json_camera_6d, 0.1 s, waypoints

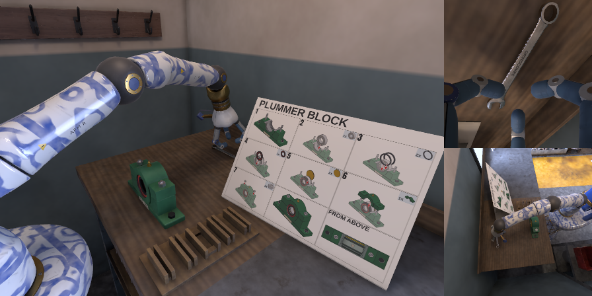R 32 -20 919, 22 78 59, 72 -53 44, 36, tips 0 -26 133, 22 13 133, -22 13 133. Base. Camera 1292, 1 -90 -43
{"arm": {"position": [0.032, -0.020, 0.919], "rotation": [-0.656, -0.330, 0.679, 0.724, -0.531, 0.440], "gripper": 0.036, "thumb": [0.000, -0.026, 0.133], "index": [0.022, 0.013, 0.133], "middle": [-0.022, 0.013, 0.133]}, "base": [0.000, 0.000, 0.000]}

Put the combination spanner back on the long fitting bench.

{"arm": {"position": [0.019, -0.056, 0.878], "rotation": [-0.655, -0.330, 0.680, 0.725, -0.528, 0.442], "gripper": 0.037, "thumb": [0.000, -0.026, 0.133], "index": [0.022, 0.013, 0.132], "middle": [-0.022, 0.013, 0.133]}, "base": [0.000, 0.000, 0.000]}
